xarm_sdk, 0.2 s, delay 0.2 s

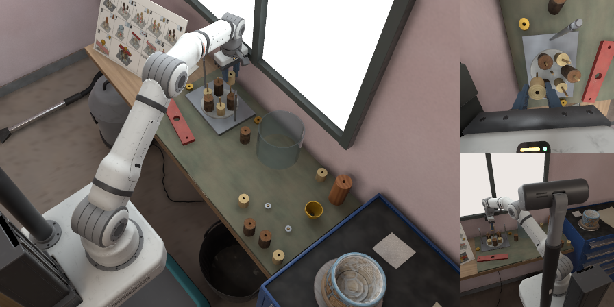R 716 247 151, 0 1 -100, -100 9 1, 33. Base. Camera 8 -555 1285, 36 41 -84, 75 -66 0
arm.set_servo_cartesian([715.6, 247.4, 150.7, 179.7, 0.4, -95.4])
arm.set_gripper_position(252)
base.move(0.0, 0.0, 0.0)

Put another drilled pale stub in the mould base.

arm.set_servo_cartesian([716.0, 247.8, 104.5, 180.1, 0.1, -95.4])
arm.set_gripper_position(215)
